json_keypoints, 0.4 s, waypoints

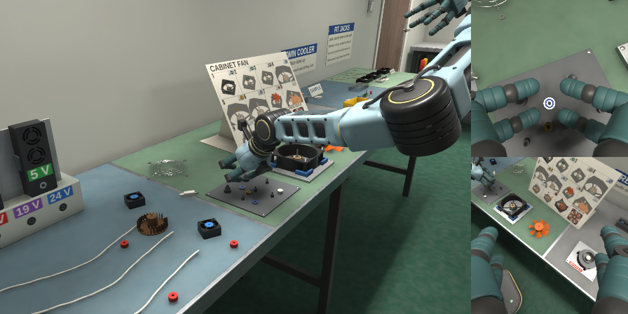R 433 -145 387, 50 63 -60, 82 -56 9, 112, tips 19 -66 131, 19 66 131, -19 66 131, -19 -66 131. L 486 490 40, 64 -5 -77, -8 -100 0, 18, tips 19 17 109, 19 -17 109, -19 -17 109, -19 17 109. Base. Camera -218 1015 462, 74 -54 -39, -59 -81 0
{"right": {"points": [373.1, -220.6, 459.1, 378.6, -108.1, 381.3, 486.7, -182.5, 392.9], "thumb": [18.6, -65.8, 131.2], "index": [18.6, 65.7, 131.2], "middle": [-18.6, 65.7, 131.2], "ring": [-18.6, -65.7, 131.2]}, "left": {"points": [409.4, 496.7, 132.7, 484.1, 471.2, 40.3, 487.2, 509.2, 40.2], "thumb": [18.6, 17.2, 108.8], "index": [18.6, -17.0, 108.6], "middle": [-18.6, -17.5, 108.7], "ring": [-18.6, 16.9, 108.6]}, "base": [0.0, 0.0, 0.000]}

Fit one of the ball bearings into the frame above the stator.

{"right": {"points": [373.1, -220.5, 459.1, 378.6, -108.0, 381.2, 486.7, -182.4, 392.9]}, "left": {"points": [418.1, 495.7, 108.1, 492.8, 470.5, 15.7, 495.9, 508.0, 15.6], "thumb": [18.6, 17.4, 108.9], "index": [18.6, -17.8, 107.9], "middle": [-18.6, -17.3, 108.3], "ring": [-18.6, 17.0, 108.7]}}
